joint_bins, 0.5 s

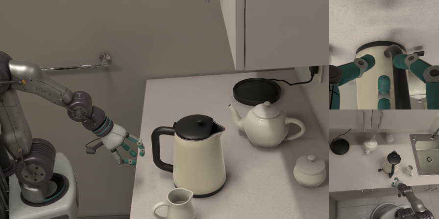R joints 10 -12 146 14 -54, 335 -48 111, 53 -10 -84, 63 71 32, 24, tips 0 -19 123, 16 10 123, -17 10 123. Torso joints 597. Camera 206 -1058 913, 19 82 -54, 96 -28 -9

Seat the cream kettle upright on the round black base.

128 126 125 134 128 52 128 128 128 128 128 128 128 128 128 94
